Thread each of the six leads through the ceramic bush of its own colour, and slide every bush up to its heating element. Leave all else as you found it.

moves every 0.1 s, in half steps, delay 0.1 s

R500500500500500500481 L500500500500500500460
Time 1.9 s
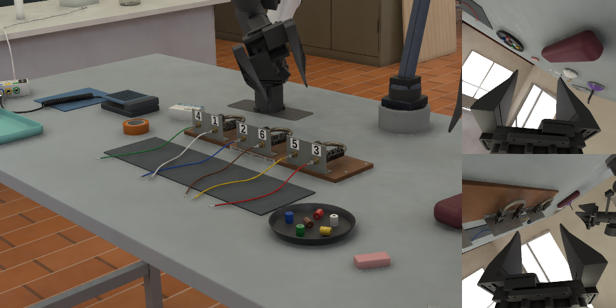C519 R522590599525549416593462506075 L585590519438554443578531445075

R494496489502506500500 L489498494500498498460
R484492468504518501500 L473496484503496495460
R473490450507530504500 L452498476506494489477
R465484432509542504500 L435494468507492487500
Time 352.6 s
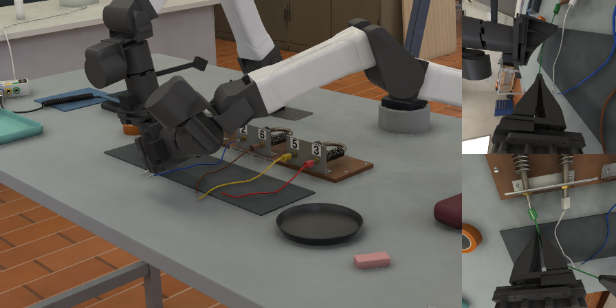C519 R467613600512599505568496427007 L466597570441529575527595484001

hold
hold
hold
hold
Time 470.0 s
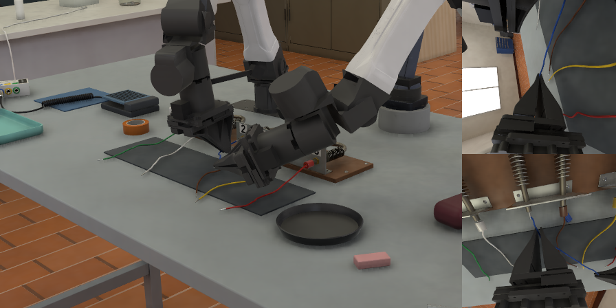C519 R492612577509599505567498426006 L486600541409536518535593490001

L434488515496542507500
L436496524496544507500
L438508532497546505500
L440522537496546507500
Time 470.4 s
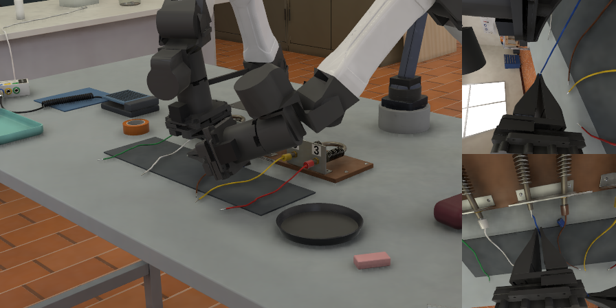C519 R492612577510599507568499426006 L475596544411530535526595482001

L442532535496544507500
L446542536496544507500
L450550537496542507500
L465546530
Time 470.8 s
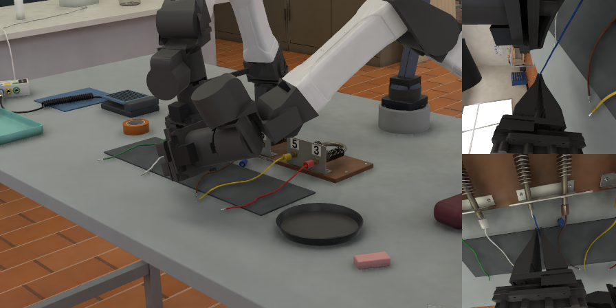C519 R492612577509599507568499426006 L465598549419525552515596476001

L484540519498520500500
L500530510
hold
hold
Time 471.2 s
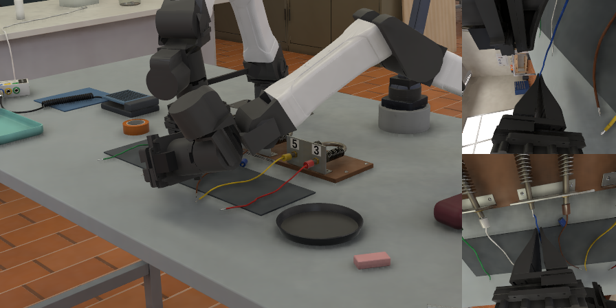C519 R491612577509599507568499426006 L463600551422525558511596474001

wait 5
R491508506
hold
hold
L502522492
R491506506 L499522484501502494500
R488500508502498502500 L496522481
R484496509497498505500 L494522478
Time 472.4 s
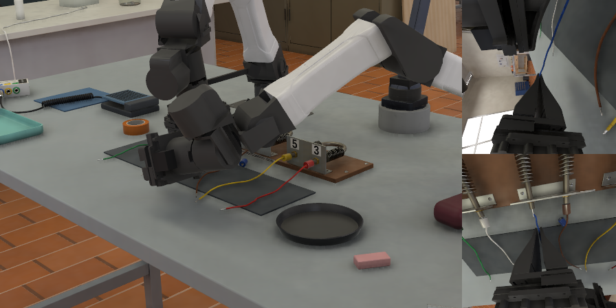C519 R491612577509599507568499426006 L463599551423525558511596474001

R479496512 L496526479
R476498516 L498528479501500494500
R474498517
R477496514 L498526477
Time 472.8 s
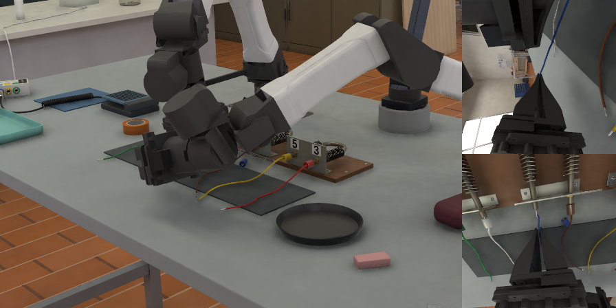C519 R490613579509599508568500426006 L462600551424525560512596475001

R480494510494498507500
R483494505
R489498496497500505500
R494504489501502504500
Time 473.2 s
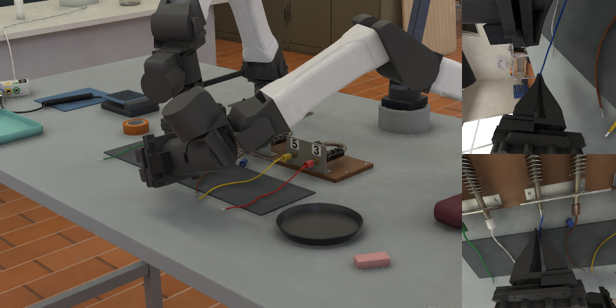C519 R489613579509599508568500426006 L463600551425525561512596475001

R500504488504502501500
R505502485
R507504485504504499500
R509506487
R508506491
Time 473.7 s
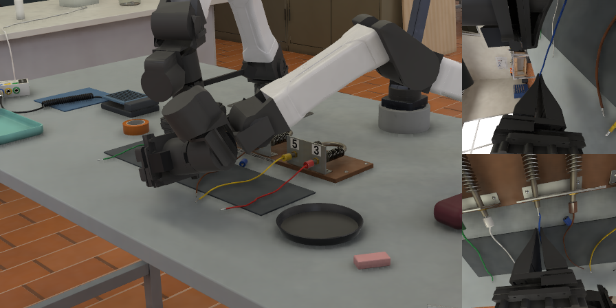C519 R490613578509599508567500426006 L463600551425525561512596475001

R506506493504502499500
hold
hold
hold
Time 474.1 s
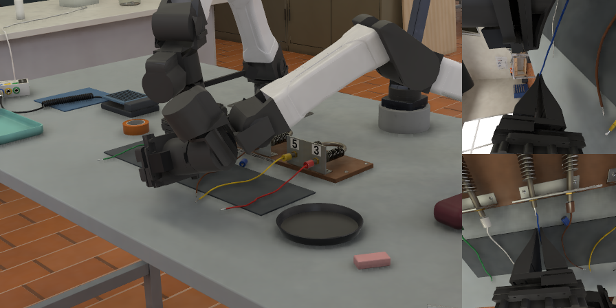C519 R491613577510599508567500426006 L463600551425525561512596475001

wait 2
R505500497498502500500
R506496499493502503500
R510496502
R515496507
R517492507493500505500
R517488506
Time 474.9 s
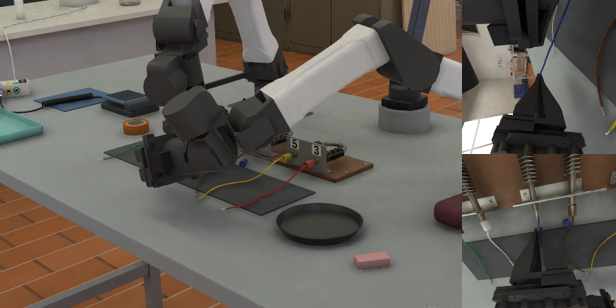C519 R492614579510599509567500425006 L463600551425525561512596475001

R515486505
R513488505
R508490502495502505500
hold
